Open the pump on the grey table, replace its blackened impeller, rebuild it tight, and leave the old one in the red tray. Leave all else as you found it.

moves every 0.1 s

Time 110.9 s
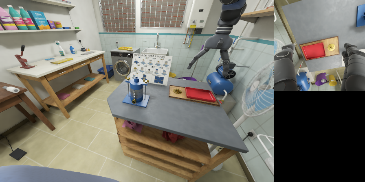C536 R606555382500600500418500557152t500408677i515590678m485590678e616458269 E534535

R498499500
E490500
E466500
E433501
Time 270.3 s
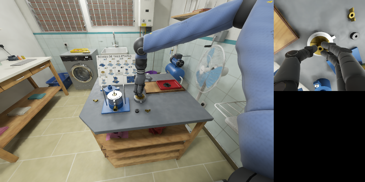C536 R508615397500600500454500411009t500483676i515514677m485514678e602490356 E488536

hold
hold
R499494499i500495498
R499488499t500507497m500494498
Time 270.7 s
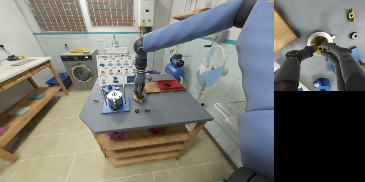C536 R508614397500600500454500411009t500483676i515514678m485514678e602489356 E488536

R499477498
R497467497e499485490
R490458495t500507497i500494498e494479488
R484453493t500508497i500493498m500493497e489478489
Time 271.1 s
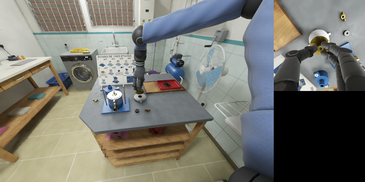C536 R505599396500600501454500411009t500483676i515514678m485515678e602483351 E488536

R480453491t500509497m500492497e486478490
R477455489e483479490
R473457488e480480491
R470461486e476481493
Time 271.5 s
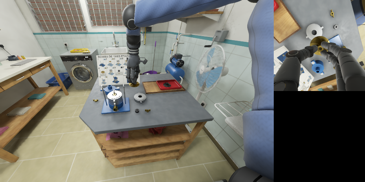C536 R495580391500600501454501411008t500483676i515514678m485514678e595472346 E488536

R464467484e472483496
R460474482e469487498
R456484481e467492502
R454493480e465497505
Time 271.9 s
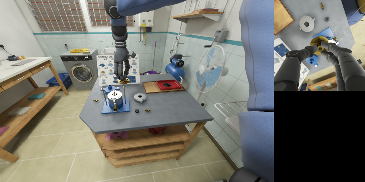C536 R477571384500600501454501411008t500483676i515514678m485514678e581466345 E488536

R456503481e466502508
R461510482e470506510
R472517487e479510512
R483521492e488513513
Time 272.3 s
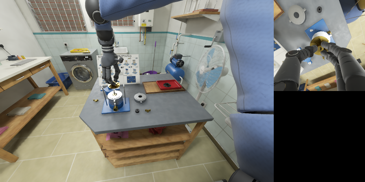C536 R463577378501600501454501411008t500483676i515514678m485514678e568467348 E488536

R492517496e496512511
R497511497e499508507
hold
hold
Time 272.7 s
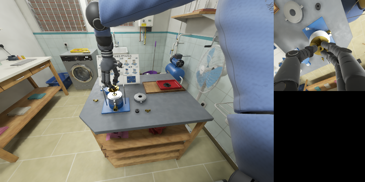C536 R462582377500600500454500411008t500483676i515514678m485514678e566470351 E488536

R499498499
hold
hold
hold
hold
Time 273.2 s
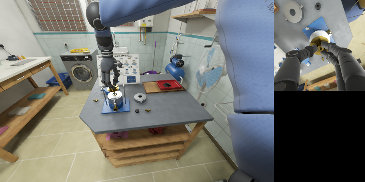C536 R462582378500600500454500411008t500483676i515514678m485514678e566470351 E488536

R500500499498500499500
R500502499
R500505499498500498500
R500506499
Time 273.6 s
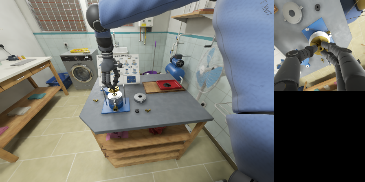C536 R462584378502600497454499411008t500483676i515514678m485514678e565471352 E488536

R499506499
R499505499
hold
hold
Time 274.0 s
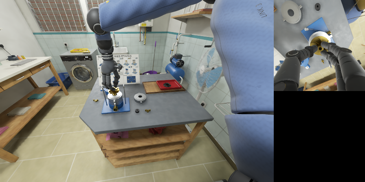C536 R462586378502600497454499411008t500483676i515514678m485514678e564472353 E488536

hold
R500504498
R500511499
R499514499
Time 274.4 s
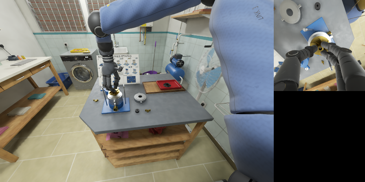C536 R462589378502600497454499411008t500483676i515514678m485514678e564474354 E488536

R499513499
R499510499
R499506499
R499502499
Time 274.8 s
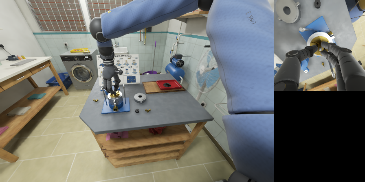C536 R462594378502600497454499411008t500483676i515514678m485514678e564477356 E488536

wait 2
Rt500507497i500495498m500495498
R499497498t500502499i500498499m500498499
R499496498t500499500i500501500m500501500e500497498
R499495499t500498500i500502500m500502500
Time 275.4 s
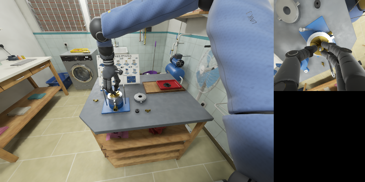C536 R462593377502600497454499411010t500482677i515515678m485515678e564476356 E488536

R500490499t500497500i500503500m500503500
R500483499t500496500i500504500m500504500
R500470499t500488500i500512500m500512500
R502460500t500481500i500520500m500519500
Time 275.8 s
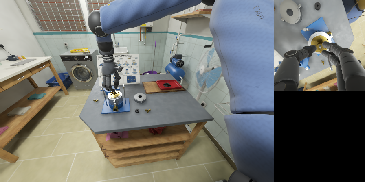C536 R462586378502600497454499411021t500477677i515520678m485520678e565472353 E488536

R516462505t500476500i500525500m500525500e515482484
R531472511501500500500t500474500i500528500m500528500e528487486
R543485517501500501500t500473500i500528500m500528500e538496491
R549495519t500479500i500522500m500522500e541503494
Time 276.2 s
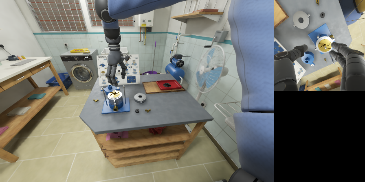C536 R475574383501600499454499411083t500446677i515552679m485551679e577467347 E488536

R550499519501500500500e541505494
R548501519e539506494
R543512516501500500500e535511498
R536526513
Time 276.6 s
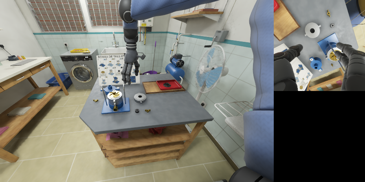C536 R495576391499600499454499411107t500434677i515564679m485564678e594470344 E488536

R526540510
R517547507
R512551504e510526516
R510549502e508525515
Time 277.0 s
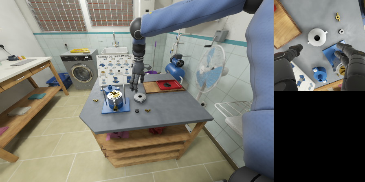C536 R505597395500600499454499411108t500434677i515564679m485564678e600480350 E488536

R507541501e506523514
R506534501e505520512
R503523500
R501513499
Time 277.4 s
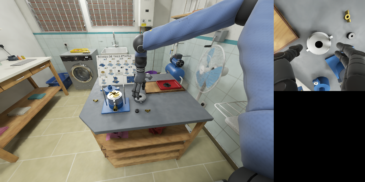C536 R507612396500600499454499411108t500434677i515564679m485564678e602488355 E488536

R500505499
hold
R499498499
hold
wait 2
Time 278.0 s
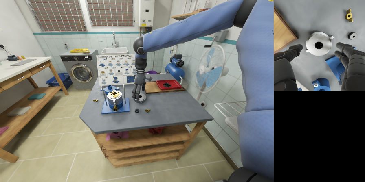C536 R508614396500600499454500411108t500434677i515564679m485564678e602489356 E488536

R499502500501501500500
R499507500
R499514499
R499518499
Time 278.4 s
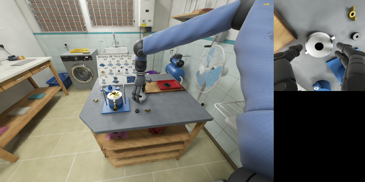C536 R507619396500600500453500412108t500434677i515564679m485564678e602491357 E488536

R499516499
R499511499
R499507499e500505503
R499505498e500503502
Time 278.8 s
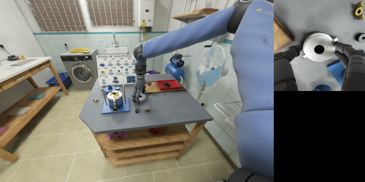C536 R507624396500600500453500412108t500434677i515564679m485564678e601494359 E488536

R499502498
hold
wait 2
Rt500506500i500496500m500496500
hold
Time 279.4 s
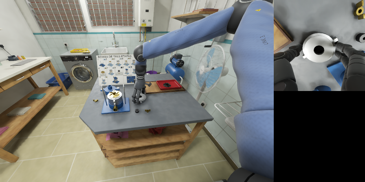C536 R507624396500600500453500412106t500435677i515564679m485564678e601494359 E488536

Rm500496500
Rt500497500i500496500m500496500
Rt500497500i500496500m500496500
Ri500496500m500496500
Ri500496500m500496500
Ri500496500m500496500
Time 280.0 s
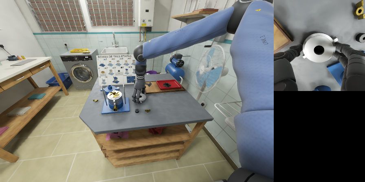C536 R507624396500600500453500412098t500436677i515557678m485556678e601494359 E488536

Ri500496500m500496500
Ri500501500m500495500
Rm500495500
Rt500506500i500498500m500498500
Rt500515499i500491499m500493499
Rt500522499i500484499m500487499
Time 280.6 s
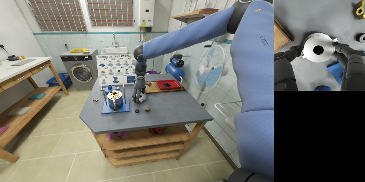C536 R507625396500600500453500412093t500439677i515554678m485553678e601494359 E488536

Rt500523499i500484499m500483499
Rt500523498i500482498m500481498
hold
Rm500481498
hold
R499495499
R499490499
R499480499
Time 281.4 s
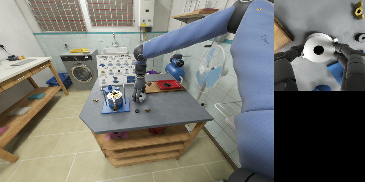C536 R507623396500600500453500412091t500439676i515554678m485553678e601494359 E488536

R498469498
R496457497e501480487
R493450496e497475485
R488446495e493474485
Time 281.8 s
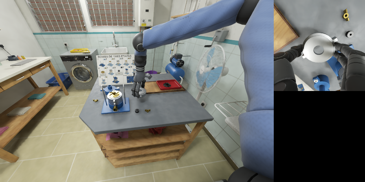C536 R506607395500600500453500412091t500440676i515554678m485553678e602485353 E488536

R484446493e490475486
R482448492e487475487
R480449491e485476487
R475454489e480478489
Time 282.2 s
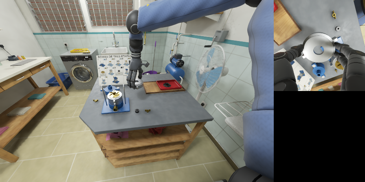C536 R499584392500600500453500412091t500440676i515554678m485553678e597474347 E488536

R466462485e474482493
R458474482e468487499
R453488480e464492505
R450497479e462497508
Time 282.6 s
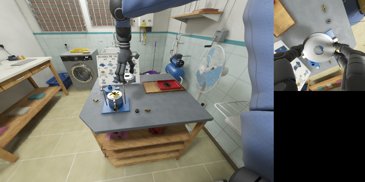C536 R482573386500600500453501412091t500440676i515554678m485553678e583467345 E488536

R449499478e461499508
R457508480e466505510
R468524485500499501500e475513515
R481534491e485519518
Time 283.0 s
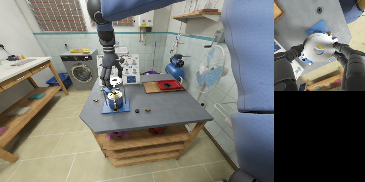C536 R464578378501600500454501411091t500440676i515554678m485553678e568468349 E488536

R492534496e494520517
R498527499e499517513
R500517499
R500508498
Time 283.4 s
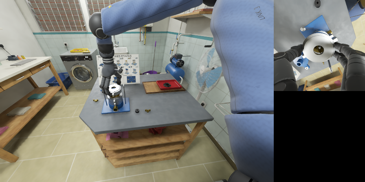C536 R462591377500600500454500411091t500440676i515554678m485553678e566474354 E488536

R500502498500500500500
hold
hold
hold
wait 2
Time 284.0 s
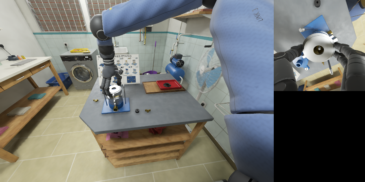C536 R462592377500600500454500411091t500440676i515554678m485553678e566475355 E488536

hold
R499501498
R498505497
R498507498
R499507498
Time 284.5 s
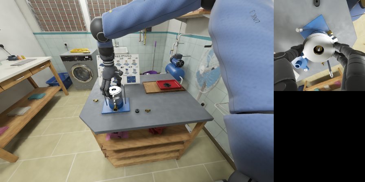C536 R462594377500600500454500411091t500440676i515554678m485553678e566476356 E488536

R499505498
R499504499
R499503499
R500503499
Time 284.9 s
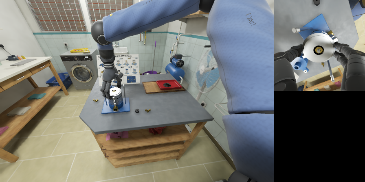C536 R462597377500600500454500411091t500440676i515554678m485553678e565478357 E488536

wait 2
Rt500517500i500487499m500486499
R499498498t500506500i500495500m500495500
R499497498t500499500i500501500m500501500
R499495499t500498500i500502500m500502500
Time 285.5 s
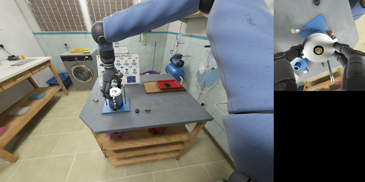C536 R462597376500600500454500411094t500438676i515555678m485554678e565478357 E488536

R499490499t500497500i500503500m500503500
R499483499t500496500i500504500m500504500
R499472498t500494500i500509500m500510500e504486490
R501461498500499500500t500497500e505480484
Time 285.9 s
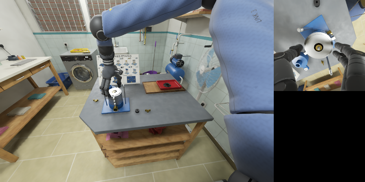C536 R462590376500600500454500411103t500434676i515560678m485559678e566474354 E488536

R507456496500496500500t500500501i500505500m500506500e510479482
R515459493500491500500t500502500e517480481
R529473488500481500500e529484482
R542489484500471499500e539490483
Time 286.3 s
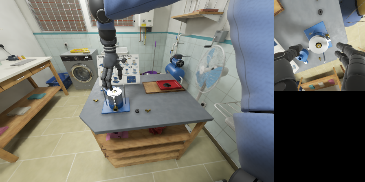C536 R469575374499600500468500405108t500434677i515564678m485564678e575465346 E488536

R548497482500467499500e544494483
R548500481500467499500e545496482
R546503481500467499500e543498483
R542508482500468499500
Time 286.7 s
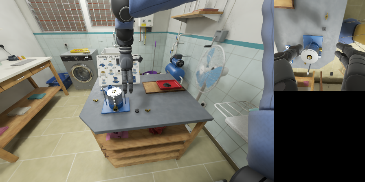C536 R489575366499600501518501402108t500434676i515564678m485564678e595463338 E488536

R533523486500476499500
R523538491499486499500
R513546495499493499500e507521516
R506547497500497499500e500520518
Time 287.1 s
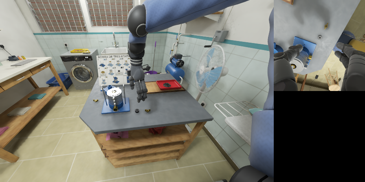C536 R501589362500600500543500410108t500434676i515564678m485564678e603469340 E488536

R502540497e497519518
R500531498
R499520498
R499512498
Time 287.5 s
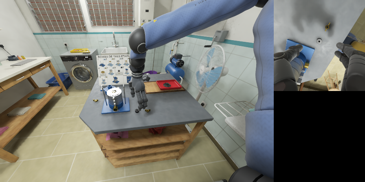C536 R501604362500600500543500410108t500434676i515564678m485564678e602476346 E488536

R500505499
hold
hold
hold
R498502500t500509500i500492500m500492500
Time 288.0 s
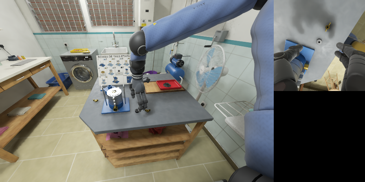C536 R502606362500600500543500410108t500434676i515564678m485564678e602477347 E488536

R498505501500499500500t500512500i500488500m500489500
R499508500t500511500i500488500m500489500
R499509499t500507500i500488500m500488500
R499509499i500488500m500488500
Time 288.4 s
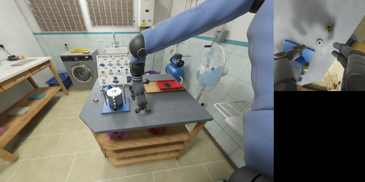C536 R501609362500600500544500410083t500446676i515552678m485552678e601479349 E488536

R499508499t500504500i500488500m500488500
R500508499t500508500i500488500m500488500e500504504
R500509499t500512500i500488500m500488500e499504504
R499509499t500512500i500488500m500488500
